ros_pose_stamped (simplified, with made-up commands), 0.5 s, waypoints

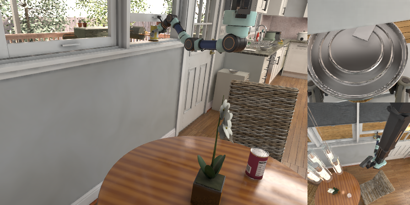R -469 -641 1210, -38 -71 -59, -88 47 0, 71. Base. Camera 1526 -132 1383, -90 -22 -37, -25 97 5
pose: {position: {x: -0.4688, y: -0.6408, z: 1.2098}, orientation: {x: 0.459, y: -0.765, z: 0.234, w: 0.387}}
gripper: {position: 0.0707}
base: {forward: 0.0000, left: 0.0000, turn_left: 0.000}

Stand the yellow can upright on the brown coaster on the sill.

pose: {position: {x: -0.4720, y: -0.6477, z: 1.2047}, orientation: {x: 0.459, y: -0.763, z: 0.235, w: 0.390}}
gripper: {position: 0.0570}
